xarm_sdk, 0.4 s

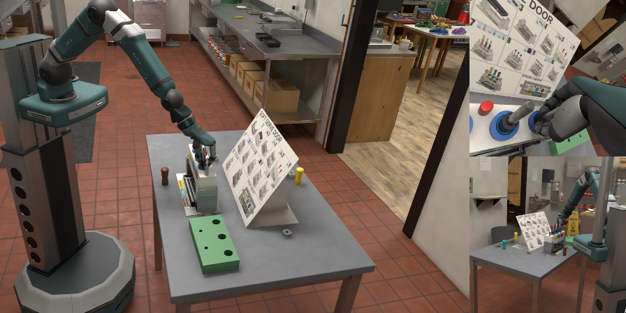R 683 0 1022, 3 0 -100, 100 -3 3, 15, tips 15 30 124, 21 60 125, 4 59 125. Base. Camera 1193 -1086 1714, -30 82 -49, 92 38 7
arm.set_servo_cartesian([682.5, 0.1, 1021.9, 178.3, -0.3, 88.2])
arm.set_gripper_position(130)
arm.move_thumb(15.4, 30.1, 123.9)
arm.move_index(20.9, 60.0, 125.3)
arm.move_middle(4.2, 59.5, 125.0)
base.move(0.0, 0.0, 0.0)

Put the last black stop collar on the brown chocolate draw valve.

arm.set_servo_cartesian([682.5, 0.0, 1020.8, 178.3, -0.3, 88.2])
arm.set_gripper_position(308)
arm.move_thumb(15.4, 18.4, 124.7)
arm.move_index(21.1, 73.9, 125.5)
arm.move_middle(4.1, 73.0, 125.1)
